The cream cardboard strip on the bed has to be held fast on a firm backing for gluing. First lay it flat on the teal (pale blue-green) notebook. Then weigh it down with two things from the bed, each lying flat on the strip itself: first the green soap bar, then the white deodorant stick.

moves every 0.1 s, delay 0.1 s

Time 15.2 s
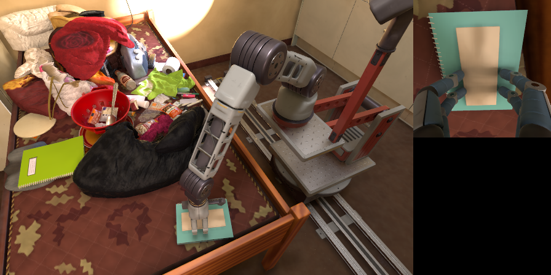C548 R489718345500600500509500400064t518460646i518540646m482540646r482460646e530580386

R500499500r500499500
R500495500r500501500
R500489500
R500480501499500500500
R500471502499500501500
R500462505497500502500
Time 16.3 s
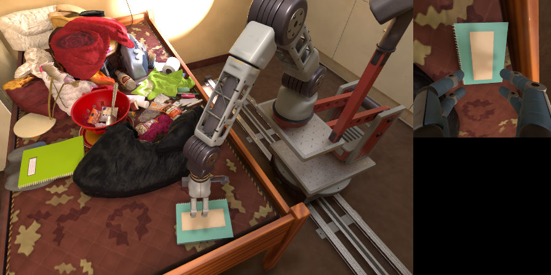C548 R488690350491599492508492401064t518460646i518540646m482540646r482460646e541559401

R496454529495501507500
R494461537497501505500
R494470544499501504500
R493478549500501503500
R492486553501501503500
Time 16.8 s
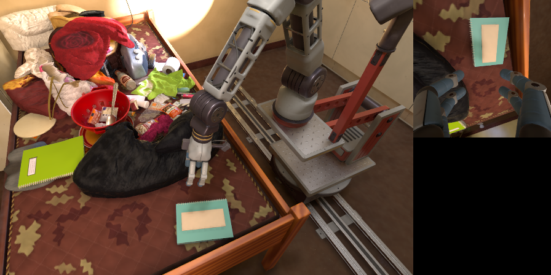C548 R486668366480597484508485401064t518460646i518540646m482540646r482460646e554544420

R491491554502501502500
R492496555503501501500
R492499555504501500500
R492500555504501500500
R491500554504501501500
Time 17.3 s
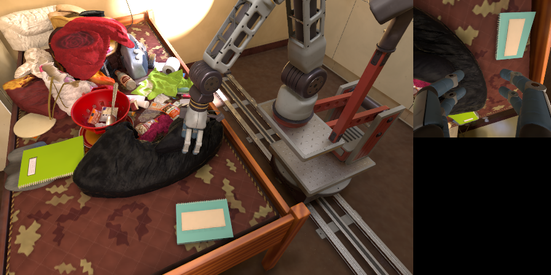C548 R482663394477597487507488401064t518460646i518540646m482540646r482460646e559539434

R491500555504502501500
R491500555504502500500
R492500555504501500500
R492500554504501501500
R491500554504501501500
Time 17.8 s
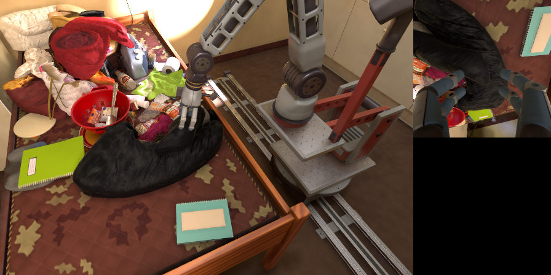C548 R478663423477597493505494400064t518460646i518540646m482540646r482460646e560537443

R491500555504502500500
R491501555504502500500
R491500555504501501500
R492500555504501501500
R492500555504501501500
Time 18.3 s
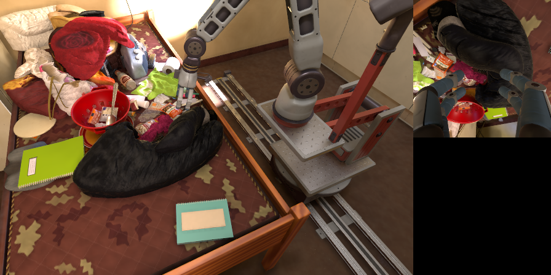C548 R473663452476597499503500400064t518460646i518540646m482540646r482460646e558538451

R491501554504501500500
R491500554504501500500
R492500555504502501500
R492500555504502501500
R491500555504501501500
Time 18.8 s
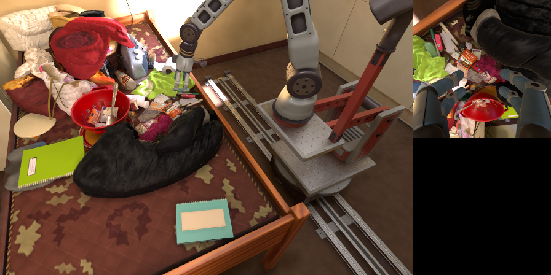C548 R469663481475597505501506400064t518460646i518540646m482540646r482460646e554540460

R491501555503501500500
R491502555503501501500
R491505554503501501500
R492508554
R492514553500501500500
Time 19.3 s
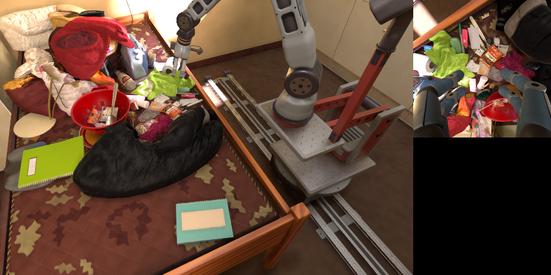C548 R465664510474596510500511401064t518460646i518540646m482540646r482460646e547544471

R493520551497501501500
R493529546494500501500
R494539537491500501500
R496547527488499501500
R497548520488499501500
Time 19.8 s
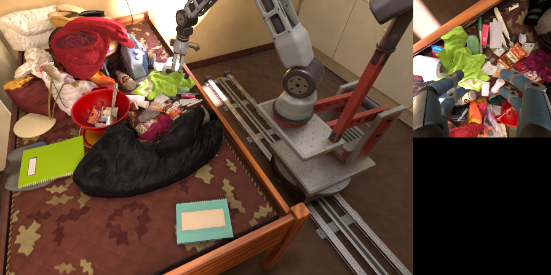C548 R461677534473596502499502400064t518460646i518540646m482540646r482460646e537556489

R498545515490499501500
R499539508493499500500
R500530505496500500500
R500520501
R500511500
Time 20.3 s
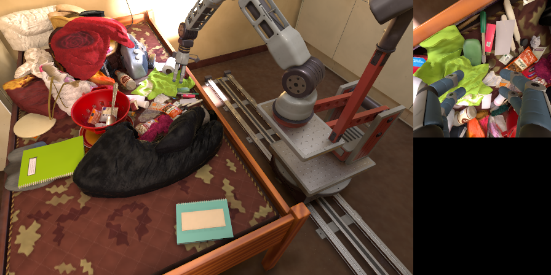C548 R460699540473595486501486401064t518460646i518540646m482540646r482460646e528572504

R500505500
hold
hold
hold
R500503501t500502500i500498500m500497500r500502500
R501508503t500506500i500494500m500494500r500506500
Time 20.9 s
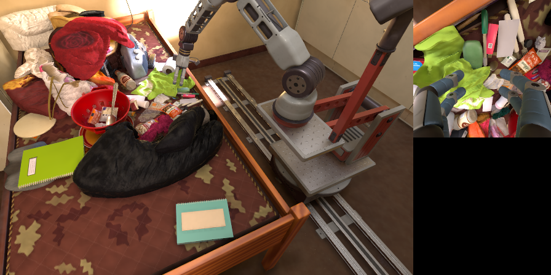C548 R460702541473595486500486401064t518460646i518540646m482540646r482460646e528574505

R502516505t500509500i500491500m500491500r500509500
R502522507t500511500i500489500m500489500r500511500
R502525506500501500500t500503500i500495500m500495500r500505500
R502524505t500513497i500481495m500481495r500519495
R501518503t500501500i500499500m500499500r500501500
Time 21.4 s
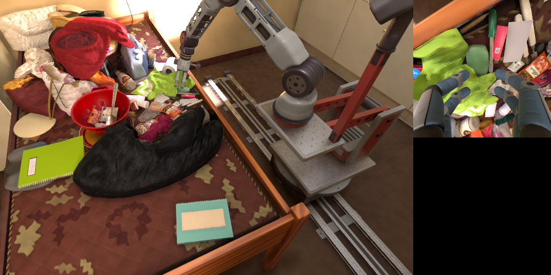C548 R461710543473595486500486401044t518471646i518530647m482530646r482470647e525580509

R500512501t500501500i500498500m500498500r500502500
R500506500t500497502i500505502m500505502r500495502
Rm500502501
R500500500t500502500i500497500m500497500r500503500
Rt500506498i500490498m500491498r500509498
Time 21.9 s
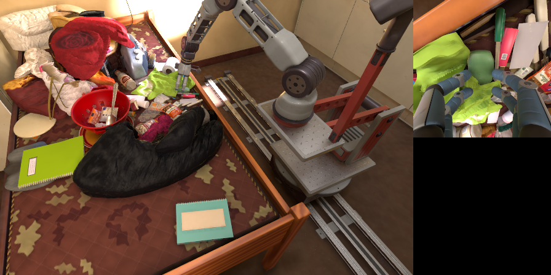C548 R461716544473595487500486401037t518473647i518526646m482526646r482474646e524584511

Rt500508498i500488497m500488497r500512497
R500502500t500502499i500495499m500495499r500505499
R500504500t500493501i500509501m500508501r500492501
R500505500t500487502i500517503m500517503r500484503
R500505500t500488502i500517502r500485502
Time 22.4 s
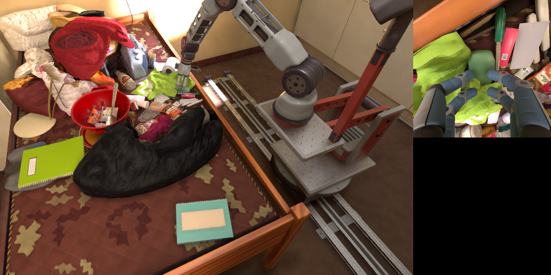C548 R461717544473595487500486401025t518477645i518518645m482518645r482481645e524584511

R500505500i500510501m500510501
R500505499
R500507499i500505501
R500500500i500506501
R500498499i500508502
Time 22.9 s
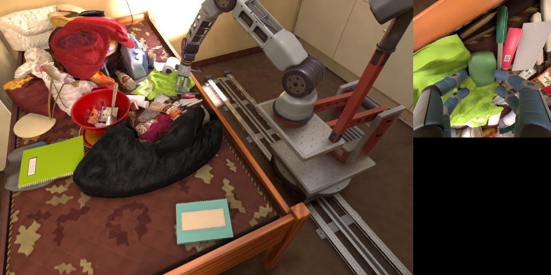C548 R461719544472595487500486401048t518466647i518529645m482534647r482467647e523585512

Ri500508502
Ri500502501
hold
Ri500501500
hold
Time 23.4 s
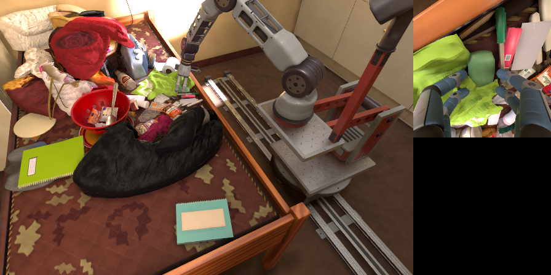C548 R461718544473595487500486401053t518466647i518534647m482534647r482467647e523585512

hold
hold
R500501500
R500502501
R500502504
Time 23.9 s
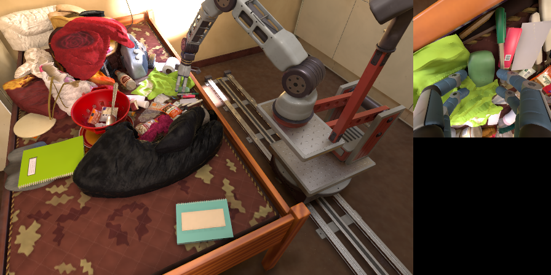C548 R461718544473595487500486401053t518466647i518534647m482534647r482467647e523585512

R500502505
R500502505i500501500
R500502502i500499500
R500503499
R500504498i500498500
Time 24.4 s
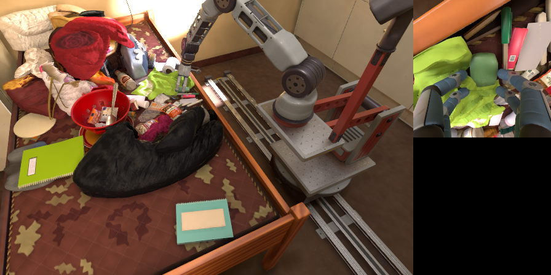C548 R461719546473595487500486401054t518466647i518536647m482534647r482467647e523586513

R500504499t500500499
hold
R500500500
hold
hold
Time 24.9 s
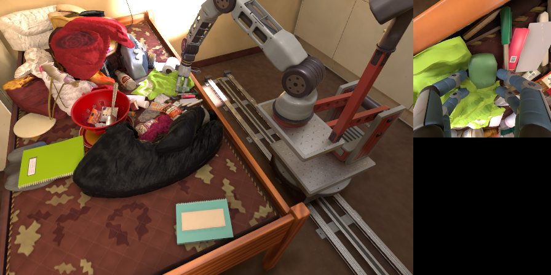C548 R461720545473595487500486401053t518466646i518534647m482534647r482467647e523586513

Rt500501501
hold
hold
hold
Rt500503500i500499500
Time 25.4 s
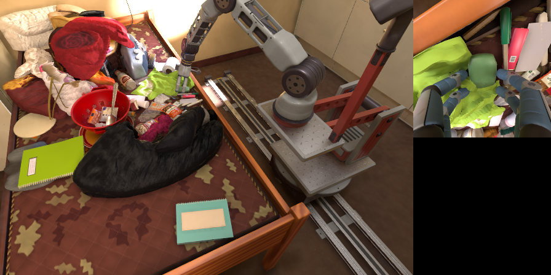C548 R461720545473595487500486401052t518466647i518534647m482534647r482467647e523586513

Rt500517501i500490501
Rt500515501i500493502
Rt500515501i500493502
Rt500517499i500493502
Rt501519498
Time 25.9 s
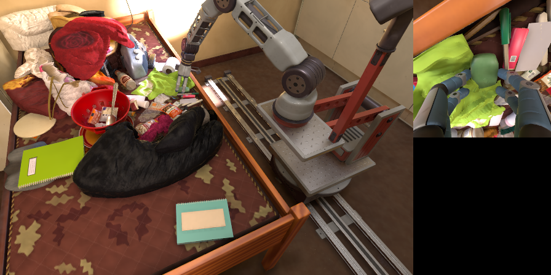C548 R461719546473595487500486401045t518475650i518536650m482534647r482467647e523586513

Ri500488500
Rt501512498i500482499
Ri500479499
hold
hold
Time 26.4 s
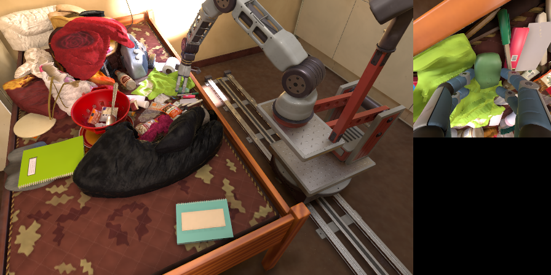C548 R461719546473595487500486401044t519481651i518541652m482534647r482467647e523586513

hold
hold
R503500499
R506497499
R511492499
R513487500
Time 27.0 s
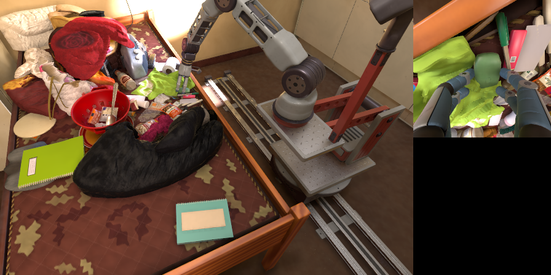C548 R462719545473595487500486401044t519480651i518540652m482534647r482466647e524585513

R513483501
R511483500
R508484500
R505489499
hold
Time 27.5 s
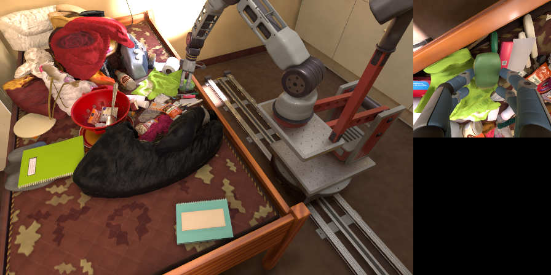C548 R468711545472595487500486401044t519480651i518540652m482534647r482466647e529578511

hold
hold
R500496500
R500491498501500500500
R501482496503500500500
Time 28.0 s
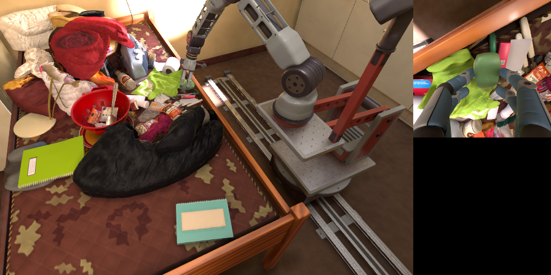C548 R469709545473595487500486401044t519480651i518540652m482534647r482466647e530577511

R501474494504500500500
R500464492505500500500
R501457488505500499500
R501451484506501499500
R501450479506500499500
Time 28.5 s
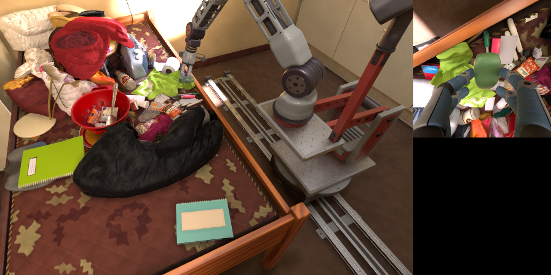C548 R469694542473596494500494400044t519480651i518540652m482534647r482466647e535565502

R502453472506500499500
R503457466505500499500
R503463460504500500500
R503469456503499500500
R503477451
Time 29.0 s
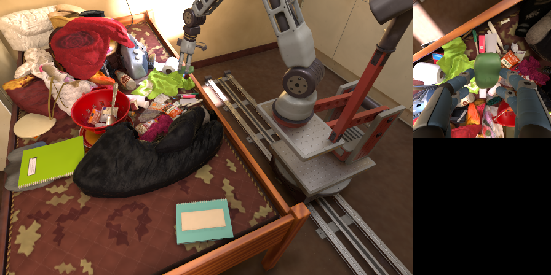C548 R470671527474596504499504400044t519480651i518540652m482534647r482466647e546548482

R503484448
R503491446499499499500
R504495446498499499500
R504498446497499499500
R504499446497499500500
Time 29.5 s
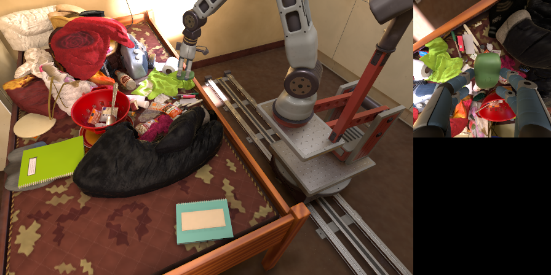C548 R472663500474597505500505400044t519480651i518540652m482534647r482466647e554541467

R504500445497499500500
R504500445498499500500
R504500445498499500500
R504500445497498500500
R503499446
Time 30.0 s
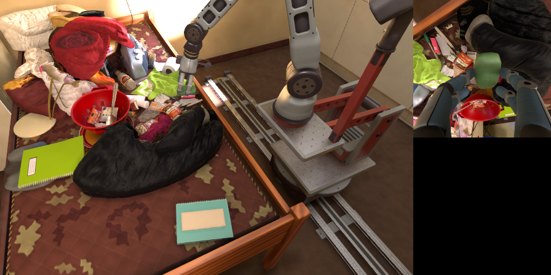C548 R474663471474597501502502400044t519480651i518540652m482534647r482466647e558538457

R503500446497499499500
R504499445497499499500
R504500445497499500500
R504499445497499500500
R503500446497499500500
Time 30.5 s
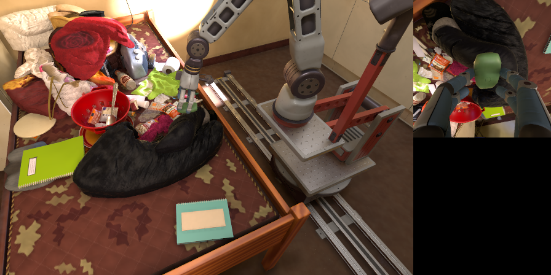C548 R475663442475597497504498400044t519480651i518540652m482534647r482466647e560537448

R504500446497499500500
R504500446
R504499445498498500500
R503499445497498499500
R503500445497499499500
